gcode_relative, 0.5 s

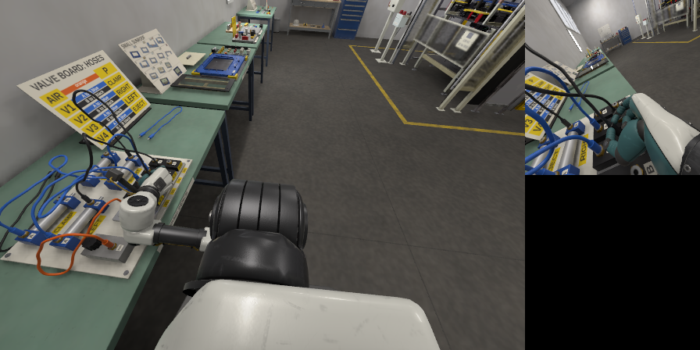R 435 -464 81, 75 -47 -46, -53 -85 0, 2, tips 19 34 106, 19 57 108, 7 45 62, -10 43 56, -22 42 51. Base. Head -85 49. Camera 17 -81 577, 3 -65 -76, -100 -9 4

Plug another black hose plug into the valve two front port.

G91 G1 X-2.5 Y4.0 Z-0.7 A0.0 B0.0 C0.0 S0.0
M100 (thumb) 1.8 9.9 -6.1
M100 (index) 2.7 -8.2 -7.5
